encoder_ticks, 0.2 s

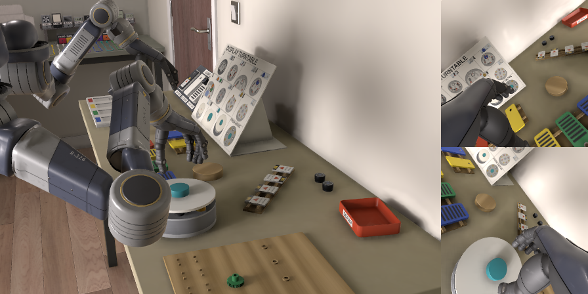R joints 24 72 -70 115 53 -89 43, 418 7 147, 0 0 -100, 81 59 0, 68, tips 15 6 124, 21 88 126, 4 90 125, -12 89 122, -28 91 108. L joints 86 71 -46 115 79 -100 19, 388 371 227, 1 -9 -100, -100 -3 0, 96, tips 15 12 123, 21 -106 124, 4 -106 125, -13 -107 122, -28 -104 102. Torso joints 505. Base. Camera 344 -1062 596, 15 92 -36, 99 -17 -2
2326,2864,1249,3355,2655,1037,2539,68,15,6,124,21,88,126,4,90,125,-12,89,122,-28,91,108,3028,2851,1520,3354,2942,909,2263,96,15,12,123,21,-106,124,4,-106,125,-13,-107,122,-28,-104,102,505,0,0,2048

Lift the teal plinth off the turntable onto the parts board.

2332,2850,1231,3358,2637,1049,2539,57,15,8,124,21,87,126,4,89,125,-12,86,122,-27,89,109,2984,2868,1494,3417,2950,930,2403,96,15,12,123,21,-106,124,4,-106,125,-13,-107,122,-28,-104,102,505,0,0,2048
